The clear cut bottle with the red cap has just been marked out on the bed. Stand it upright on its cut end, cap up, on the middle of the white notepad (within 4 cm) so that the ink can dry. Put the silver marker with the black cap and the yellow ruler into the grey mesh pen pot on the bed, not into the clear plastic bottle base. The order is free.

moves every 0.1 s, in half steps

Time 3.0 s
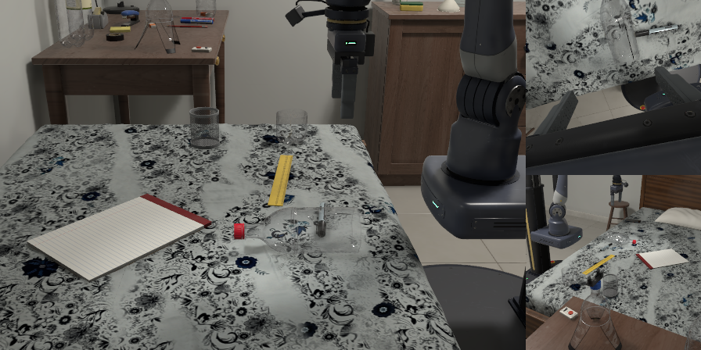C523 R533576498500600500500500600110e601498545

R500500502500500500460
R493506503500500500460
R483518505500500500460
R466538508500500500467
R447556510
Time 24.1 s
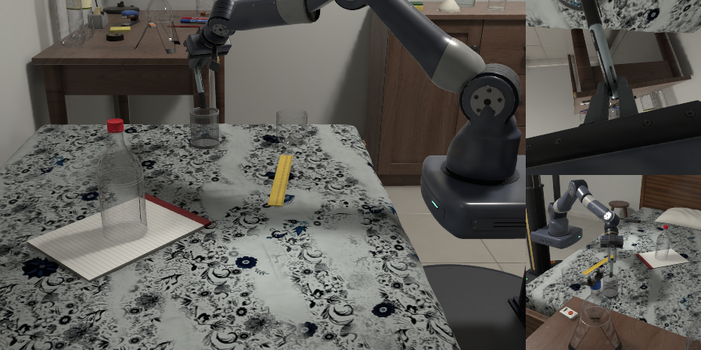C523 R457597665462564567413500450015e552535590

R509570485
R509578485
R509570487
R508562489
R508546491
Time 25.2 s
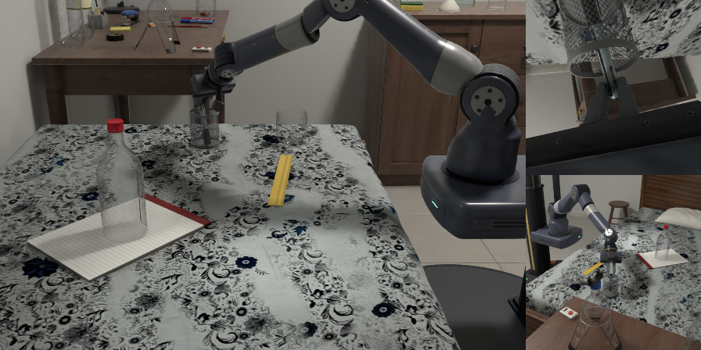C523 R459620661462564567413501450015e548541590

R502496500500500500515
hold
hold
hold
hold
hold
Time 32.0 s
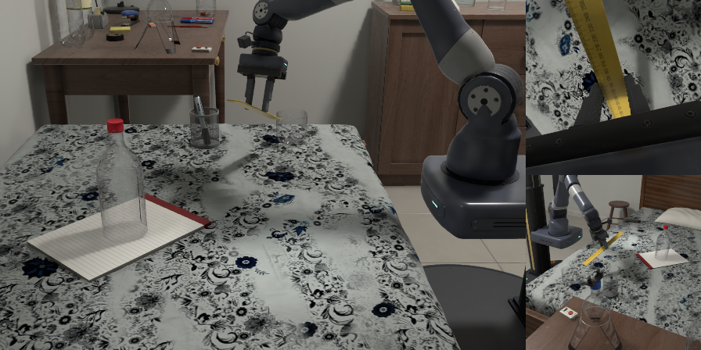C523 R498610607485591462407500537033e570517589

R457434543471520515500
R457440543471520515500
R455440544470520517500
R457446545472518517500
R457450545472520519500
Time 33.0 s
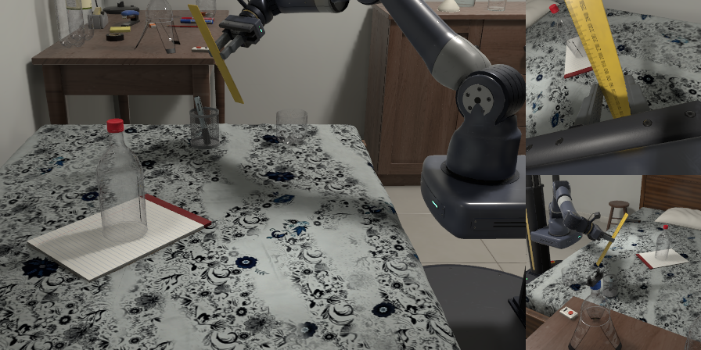C523 R472581634438547437429500570033e566535611

R458472549477520524500
R461474545479520524500
R461478543479520526500
R466484540481520525500
R468490537483518523500
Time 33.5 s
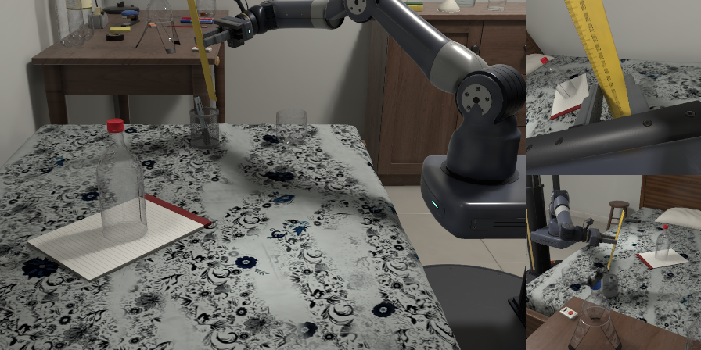C523 R462576645421521443441500581033e564546618

R473494532486514522500
R481500525491512517500
R488504518494508511500
R495506507497504506500
R498506502
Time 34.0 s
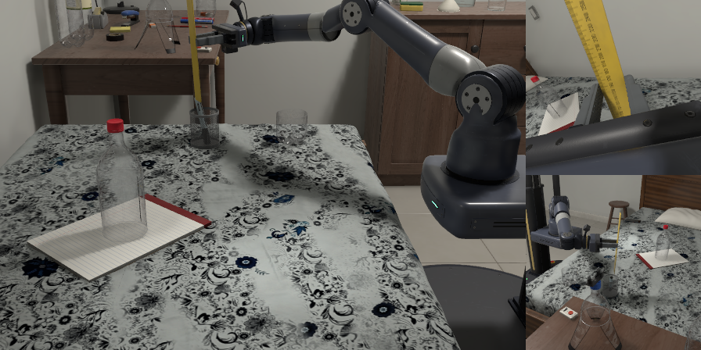C523 R457577652414505450450500586033e562554620

hold
hold
R502498498
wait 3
R503496496
hold
hold
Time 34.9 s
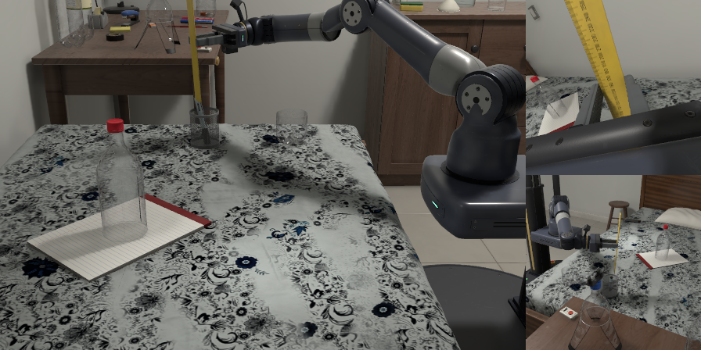C523 R457577652414505450450500586033e562553620

hold
R502506502
R501516504
R501530506498502502500
R501542504
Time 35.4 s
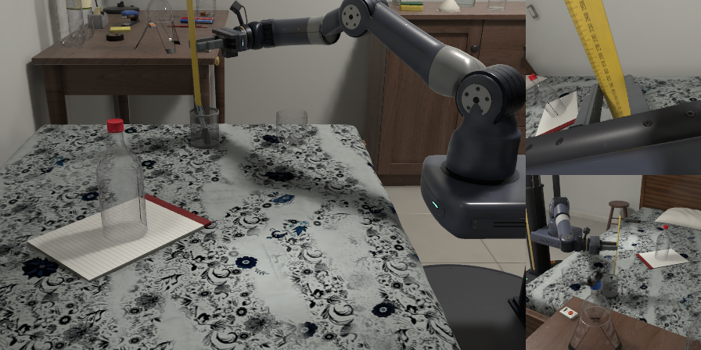C523 R457581653414505450450500587033e562556621

R502556502
R502564500
R502568498
R502564498
R500554498
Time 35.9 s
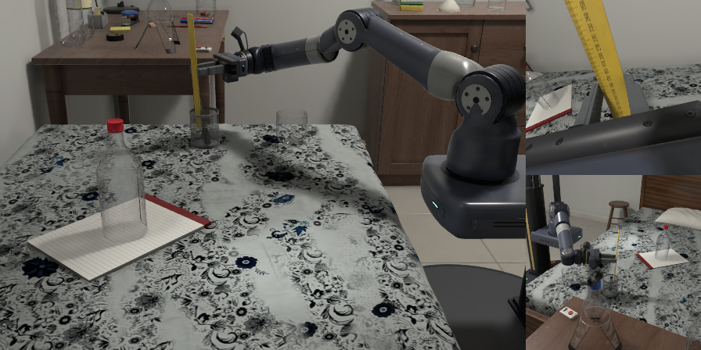C523 R457599653413504450450500587033e560565623

R500540498
R502528498
R502516500
hold
hold
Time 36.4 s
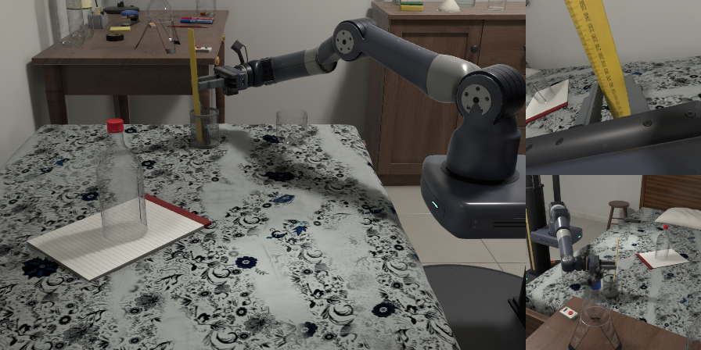C523 R457606653413504450450500587033e559570624

hold
hold
R500498498500500500511
hold
hold
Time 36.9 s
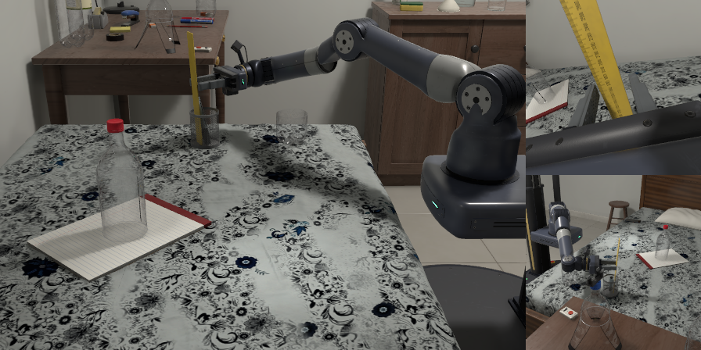C523 R457606653413504450450500587044e559570624

hold
R504498501502500500510
R513492505
R526486513500500500537
R544478523
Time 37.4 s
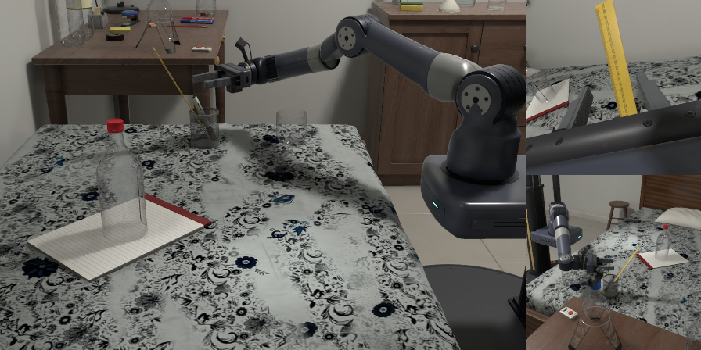C523 R461605655413505450450500587067e561568625

R557472531
R561468534
R561470532
R550476526
R541480522
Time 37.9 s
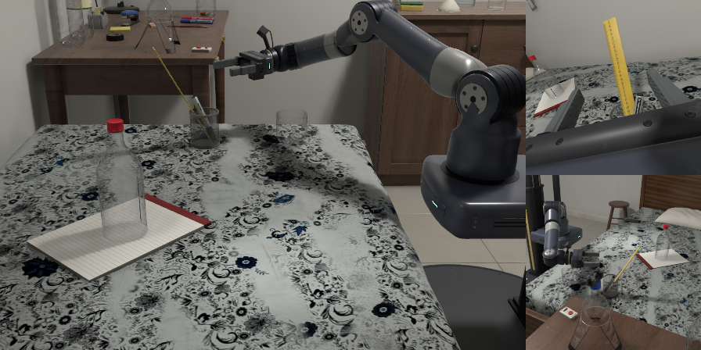C523 R476598664413505450450500587090e569560629

R528486514
R517490507
R507496503
R504498501
hold
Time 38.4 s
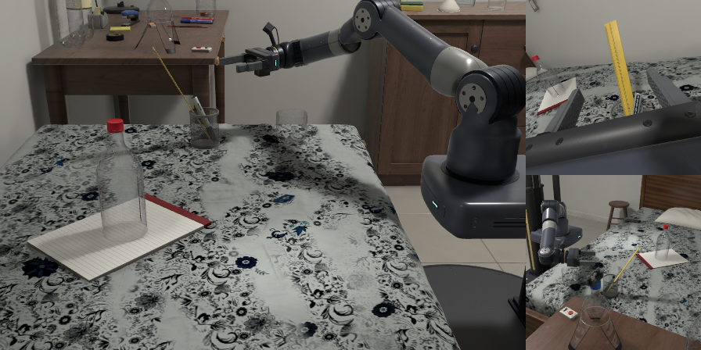C523 R479596666413505450450500587090e572559630

hold
hold
hold
hold
hold
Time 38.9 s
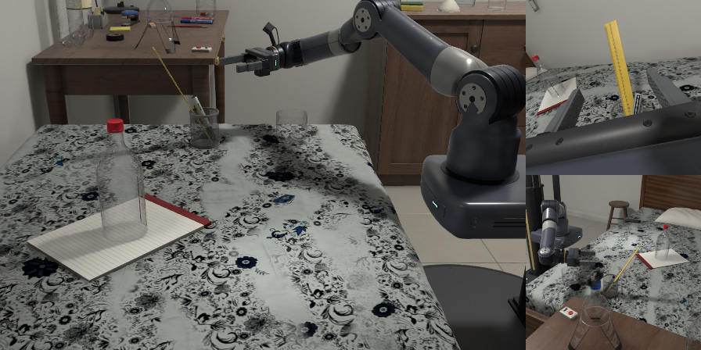C523 R479596666413505450450500587090e572559630

hold
hold
hold
hold
hold
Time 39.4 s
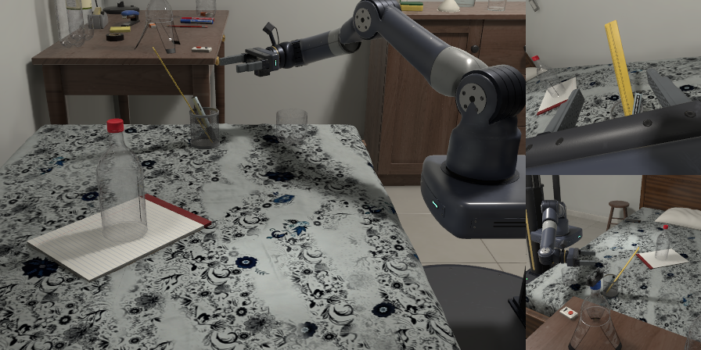C523 R479596666413505450450500587090e572559630

done
